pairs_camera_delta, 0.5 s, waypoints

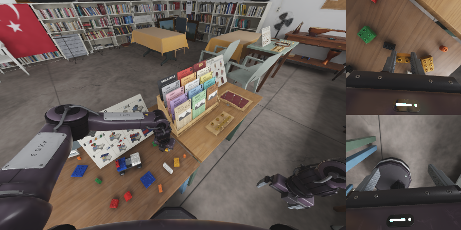R 449 353 510, 0 70 71, 77 45 -44, 110. L -41 202 706, 4 59 81, 94 24 -23, 30. Base. Head 0 46. Camera 717, 0 -70 -72

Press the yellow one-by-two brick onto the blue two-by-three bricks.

R: position x=+0 y=+0 z=+0 rotation rx=+0.0 ry=+0.1 rz=-0.1 | L: position x=-165 y=+21 z=-60 rotation rx=-0.4 ry=+21.9 rz=+22.6 grip=-30 | base forward=+0 left=+0 turn_left=+0.0 | head pan=+0.1 tilt=+0.1
